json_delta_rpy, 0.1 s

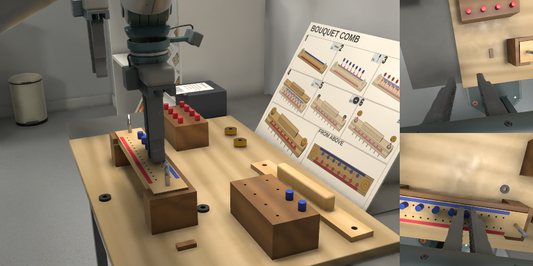R 490 -126 100, 0 0 -100, -2 -100 0, 11. L 461 205 184, 0 0 -100, -2 -100 0, 42. Camera 273 -921 441, 33 88 -35, 93 -37 -3

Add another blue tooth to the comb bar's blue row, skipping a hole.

{"right": {"rotation": {"roll": -0.1, "pitch": -0.1, "yaw": 0.0}, "grip": 0.16}, "left": {"position": {"x": -0.1, "y": 0.3, "z": 0.0}}}
